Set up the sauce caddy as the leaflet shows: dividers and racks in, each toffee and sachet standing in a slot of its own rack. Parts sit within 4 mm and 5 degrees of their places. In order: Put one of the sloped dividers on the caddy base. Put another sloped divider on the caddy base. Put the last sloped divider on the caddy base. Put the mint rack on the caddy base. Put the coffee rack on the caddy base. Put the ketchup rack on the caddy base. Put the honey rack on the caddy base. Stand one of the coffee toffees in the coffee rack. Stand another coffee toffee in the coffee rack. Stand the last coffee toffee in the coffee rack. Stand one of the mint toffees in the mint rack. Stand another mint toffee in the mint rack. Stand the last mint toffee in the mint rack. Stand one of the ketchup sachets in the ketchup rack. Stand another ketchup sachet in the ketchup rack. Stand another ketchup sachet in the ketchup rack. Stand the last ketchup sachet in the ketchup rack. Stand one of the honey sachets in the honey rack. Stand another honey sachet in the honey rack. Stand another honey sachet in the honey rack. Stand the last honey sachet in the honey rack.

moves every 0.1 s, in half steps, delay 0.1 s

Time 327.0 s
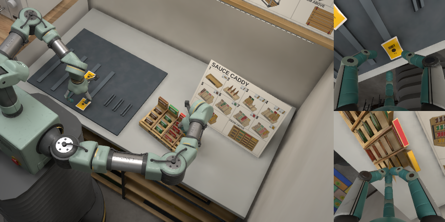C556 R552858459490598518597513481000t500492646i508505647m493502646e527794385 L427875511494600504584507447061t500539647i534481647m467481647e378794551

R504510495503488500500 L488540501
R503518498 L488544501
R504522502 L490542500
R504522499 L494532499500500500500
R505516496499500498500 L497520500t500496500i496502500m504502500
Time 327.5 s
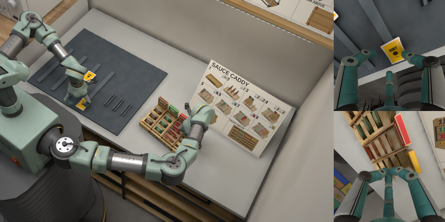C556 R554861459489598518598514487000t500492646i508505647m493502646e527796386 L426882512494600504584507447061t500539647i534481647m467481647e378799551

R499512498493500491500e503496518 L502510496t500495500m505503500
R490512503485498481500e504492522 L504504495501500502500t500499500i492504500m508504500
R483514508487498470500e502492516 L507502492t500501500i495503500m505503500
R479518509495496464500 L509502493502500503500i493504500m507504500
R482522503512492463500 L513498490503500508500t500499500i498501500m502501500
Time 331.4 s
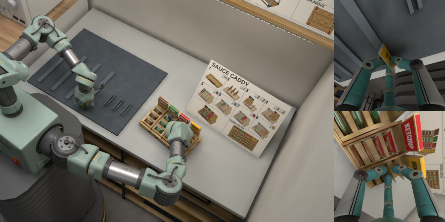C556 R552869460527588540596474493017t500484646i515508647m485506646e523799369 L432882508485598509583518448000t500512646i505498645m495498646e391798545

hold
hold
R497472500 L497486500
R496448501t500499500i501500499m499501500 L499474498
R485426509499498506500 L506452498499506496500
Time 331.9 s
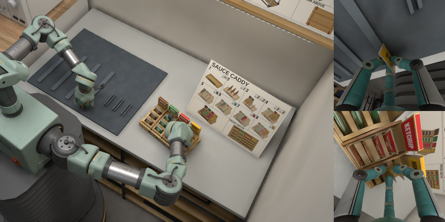C556 R552868460527588540596474493018t500483647i515509647m485508646e523799369 L432882508485598509583518448000t500512645i505498645m495498646e391797545

R466420521497494515500t500499500i501500500 L519438495494516489500
R435424543491486535500 L551430494486536475500
R405432566489480551500 L581432490481556462500
R381436585486474567500 L607434488478572449500
R368438594485472572500e524476628 L621438487481580439500e482500506
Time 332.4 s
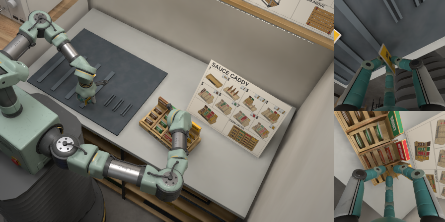C556 R542855467508592538600492500020t500482647i516509647m484509646e525795378 L440871506499600503573503431000t500512645i505498645m495498646e388790547

R363438598483470576500 L626440486487584431500e470522513
R361438598483470576500 L629440484494586426500e474538512
R362440596483472576500 L630442485501584423500e483548508
R365442594484472573500e492504656 L630442485507580421500
R386450581488476563500 L623444486513572422500
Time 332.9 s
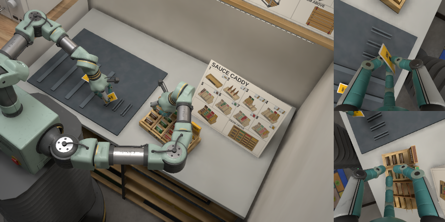C556 R515844486455586524589541517020t500482647i516509647m484509646e528793405 L467859503540591485519476405000t500512645i505498645m495498646e384796548

R409460563490482549500 L611450487516562427500
R443476537495490529500 L583462489516546442500
L552476492511528461500
R486494505499498506500 L525486493506514478500
hold
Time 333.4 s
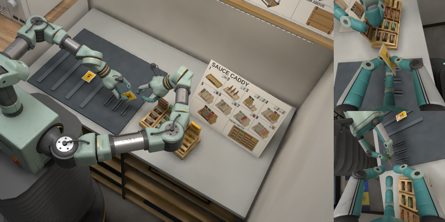C556 R501838496432572514573564522020t500482647i516509647m484509646e526794417 L486851500565571473477484404000t500512645i505498645m495498646e385802548

hold
hold
hold
R492502496498502501500
R486508495497506500500
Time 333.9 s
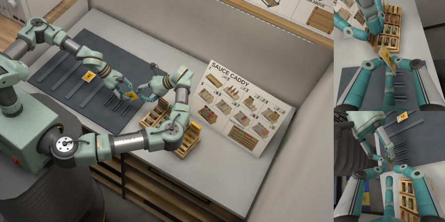C556 R501838496432572514573565522020t500482647i516509647m484509646e526794418 L487851500567569472475485404000t500512645i505498645m495498646e385803548

R476520496494508499500
R468530497494508499500
R464534500494506499500
R466532501t500504500i496498500m503498500
R475522504t500505500i495497500m504498500
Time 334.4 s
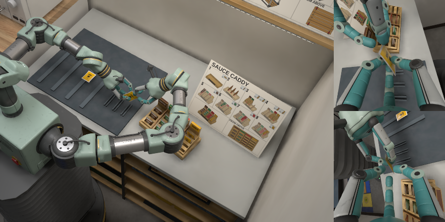C556 R496843496432572515574565517020t500482647i516509647m484509646e526797417 L487851500566569472475485404000t500512645i505498645m495498646e385803548

Rt500505500i495497500
Rt500505500i495497500m504498500
Rt500505500i495497500m504498500
Rt500505500i495497499m504498500
Rt500505500i499500499m504498500 L497496500
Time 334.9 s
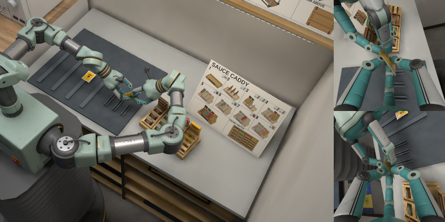C556 R494845496433572515574565517007t500489647i510506648m490506647e526798417 L487851500566569472475485404000t500512645i505498645m495498646e385803548

Rt500506500i500500499m504498500
R496498498m505497500
Rt500502499i497498499m502499500
Rt500506496i491494495m506496495
Rt500510493i485491491m512493491
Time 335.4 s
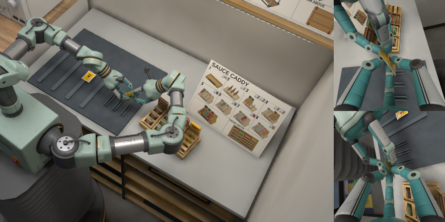C556 R494845496433572515574565517003t500493648i511507648m493504648e526798417 L487851500566569472475485404000t500512645i505498645m495498646e385803548

Rt500513492i483490489m515491489 Lt500484491i479511484m521512484
R496494498t500509495i488493493m510494494 L497496500t500494497i492504495m508504495
R496492498 L497494500t500501500i501500500m499500500
R497490500 L497490500t500502500i502499500m498499500
R497488500 L494488499t500503500i502499500m497499500
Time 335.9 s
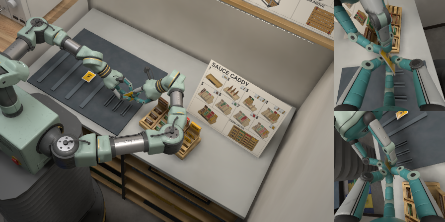C556 R494845496433572515574565517001t500494646i510506647m494504646e526798417 L487851500566569472475485404003t500514646i507497646m494497646e385803548

L488484501t500503499i503498499m497498499
R499492498 L476480506t500505500i506496500m493496500
R505494496 L459468512t500503500m493496500
R517492492499500498500 L439454519t500500501i505497501
R538492478496504488500 L428444525t500498501
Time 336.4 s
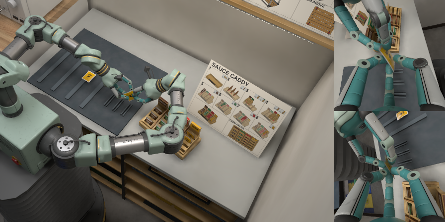C556 R495844496433572515574565517001t500494646i510506647m494504646e526798417 L483847501567569472475485404016t500519646i513493646m487493646e380800550

R561492458489506476500 L422444530498498504500t500503501i506496501m494496501
R590492433483512458500 L417466546493486518500t500513500i513492500m488493500
R611492412476514443500 L412496563489474534500t500521500i519489500m481489500
R627492399473518435500 L407532582484458551500m485491500
R632492393473520430500t500510495i487492492m511494493 L402558596479446562500
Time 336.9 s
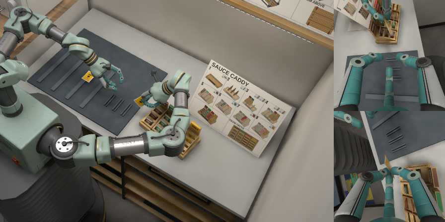C556 R510843485451587510587549506001t500494646i510506647m494504646e527789407 L468841510561575475484480403048t500533647i527484647m473484646e367792554

R634494392474522427500t500511494i485491491m512493492 L398576607481434567500
R632494393475522426500t500512493i484490490m514492491 L397582612485428569500
R630498394478522426500 L397584612491424567500
R623506400482522431500 L396586611497422565500
R598530421487518444500 L396586611505420562500
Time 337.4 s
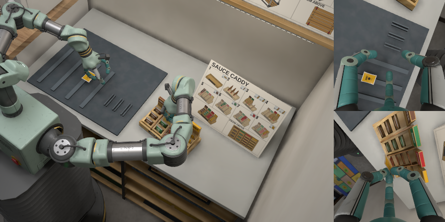C556 R537844464497600498599503488000t500494646i509506647m494504646e527782394 L449857532532594487538475411062t500539647i534481647m467480647e362789554

R568556445491512459500 L399584608510422558500
R537580469 L409576601513428553500
R516588485t500508495i489493493m509495494 L422566586513438543500
R504570495 L444544558512456529500
R498544497500500497500 L467524533508474517500
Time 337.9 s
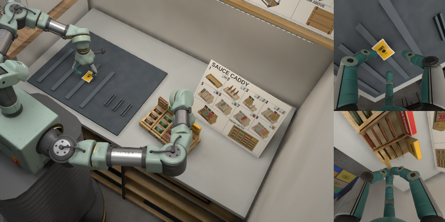C556 R549856455518598492596481482000t500494646i509506647m494503646e527787390 L431872552499600501580501440062t500539647i534481647m467480647e365790554

R496518498t500509496 L484508512
hold
hold
R497498500
hold
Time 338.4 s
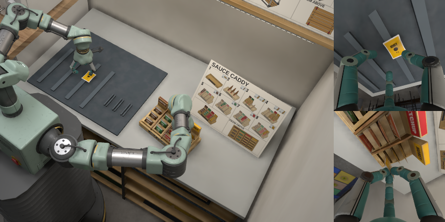C556 R549860454519598493596480481001t500494647i509506647m494504646e527788390 L428875555494600503584507446062t500539647i534481647m467480647e365790554

hold
R497498500498498501500 L497508500
R497500500497496502500 L496520498
R497504500495494504500 L496536498
R498510501494494505500 L496546498
R500518503495494504500 L498546497501500502500
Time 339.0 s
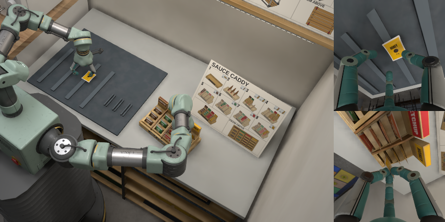C556 R549861454517598491597481484001t500494647i509506647m494504646e527789391 L428879555494600503584507446062t500539647i534481647m467480647e366793554

R501524504 L498538497
R496522505 L499522498
R494516505501500502500 Lt500495500i496502500m503502500
R497510500509500508500 L500502497m504503500
R502510493518500517500 L504500495t500491500i492504500m507505500
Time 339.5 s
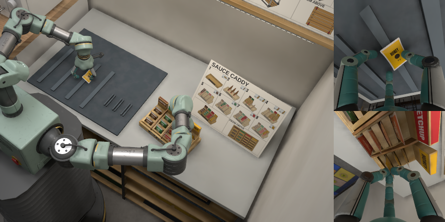C556 R549866455515598491598483486001t500494647i509506647m494504646e528790393 L428884555493600504584508446057t500537647i532482647m469482647e367797554

R507514487526502518500 L507500492501500502500t500496499i497502499m503502499
R509516485535504509500 L511498491502500503500t500489497i489506497m511506497
R505520484538508493500i489493494 L513498490505500506500t500482494i480511492m520511492
R500522487540512477500 L514494489509500511500t500482494i479512491m521512491
R496522488541514468500 L514492489510500513500t500481493i479513489m522513489
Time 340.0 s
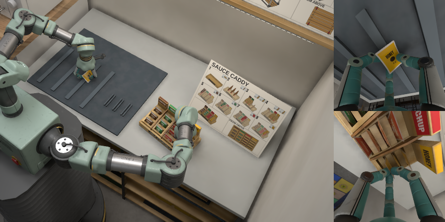C556 R551869454511599509598491481001t500494647i510506647m494504646e526794383 L430884553491599505584510446024t500522643i516490642m484491642e370797553

R494520492538514468500i488492493 L514490489509500511500t500489496i488507494m512507494
R494512495529510475500 L513490490506500508500t500492498i494504499m506503499
R493506498519506485500 L509490493t500491498i494503499m506503499
Rt500510494i485491491m511493493 L509492493t500490496i492504497m508504497
R498500501505502496500t500511494i483490490m512493492 L508492494t500487494i489506494m511506494
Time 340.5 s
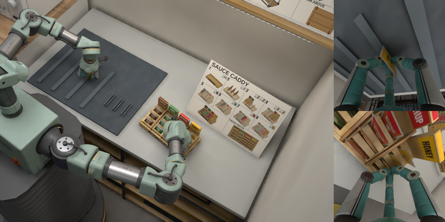C556 R550873453529592527593479471001t500494647i511507648m494504646e523798370 L433883552485598510583518447002t500513643i506497639m494497639e378795551

Rt500512493i482489489m513492491 L506494495t500485493i487508492m513508492
Lt500484493i486508492m515508492
Lt500483491i484509490m516509490
Lt500482490i483510488m517511488
Lt500481489i482511487m518511487
hold
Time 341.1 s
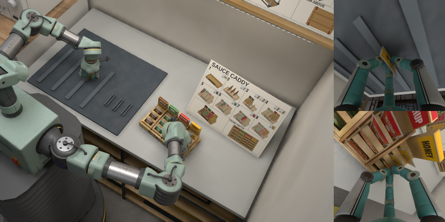C556 R550873453530591527593479470001t500494646i511507648m494504645e523799369 L434882551485598510583518447000t500511644i505496641m495496641e379794550

hold
Lm518512486
hold
hold
R501498502
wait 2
R500496503502500496500t500506496i487492492m508495495
R498494501505500494500t500496499i496498496m498501499
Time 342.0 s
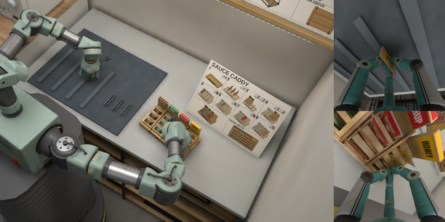C556 R550873453530591527593479470001t500494646i511507648m494504645e523799369 L434882551485598510583518447000t500511644i505496642m495496642e379794550

R498492501507500492500t500489500i503502498m492505501
R497490500508500494500i504503499m491505502
R497492500506500495500t500491501m492505502
Rt500496501m496502501
Rt500499500
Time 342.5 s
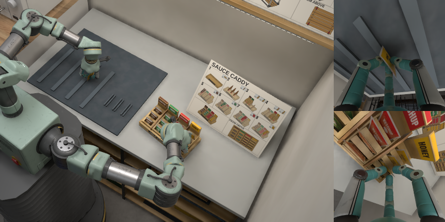C556 R551872453533589531592476470018t500483646i515509647m485508647e522799367 L434882551485598510583518447000t500511644i505496642m495496642e379794551

hold
hold
R496472498i499500500 L497486500
R494448499t500499500i501500500m499501500 L499474498
R485426509499496506500e502476503 L505452491498504497500
R470420523497490515500i501500500 L517438479493512491500
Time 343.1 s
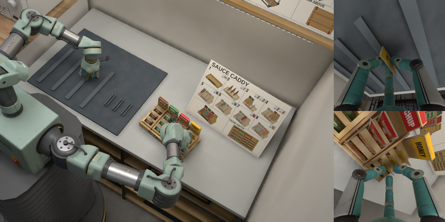C556 R551868453534589532592476469020t500482646i516509647m484509647e522797366 L434880551485598510583518447000t500511644i505496642m495496642e379792551

R442422550493480533500 L544432456486532478500
R414430575490470549500 L572434429480550465500
R391434594489462561500 L595440407479566453500
R378436604490458569500 L608442394482576443500
R374436608492458572500e521476638 L613444387485580438500
